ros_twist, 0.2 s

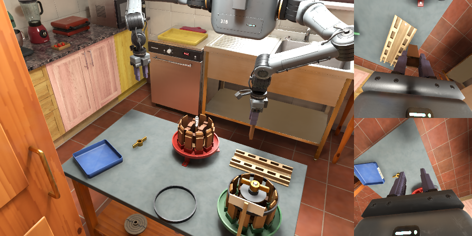R 334 -417 1101, 0 0 -100, -95 30 0, 40. L 312 193 1016, 1 0 -100, -94 -35 -1, 33. Base. Camera 1360 367 1731, -72 -40 -58, -48 87 0

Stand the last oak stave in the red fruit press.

right_twist: {linear: {x: 0.000, y: 0.000, z: 0.000}, angular: {x: 0.00, y: 0.00, z: 0.00}}
right_gripper: {position: 0.040}
left_twist: {linear: {x: 0.031, y: -0.224, z: 0.147}, angular: {x: -0.02, y: 0.03, z: -1.01}}
left_gripper: {position: 0.000}
cmd_vel: {linear: {x: 0.000, y: 0.000}, angular: {z: 0.00}}
